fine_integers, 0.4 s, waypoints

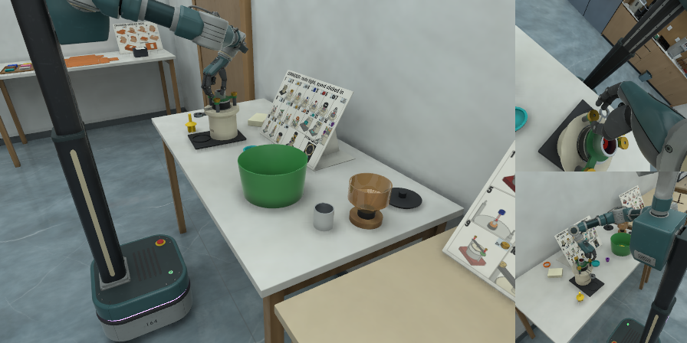R 452 8 959, -1 -1 -100, -99 -13 1, 31, tips 15 24 124, 24 70 125, 7 70 126, -10 40 66, -22 39 60. Base. Camera 29 -1288 1333, 36 80 -48, 90 -43 -4
45186,751,95886,23496,-20695,-63,3092,1514,2412,12404,2396,6990,12506,656,7017,12564,-1015,3986,6632,-2171,3862,5960,0,0,0

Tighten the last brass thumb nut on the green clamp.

45203,676,93678,25077,-18712,-93,1120,1517,3543,12404,2395,5855,12505,655,5841,12544,-1020,3977,6633,-2144,3860,5958,5,-2,-5
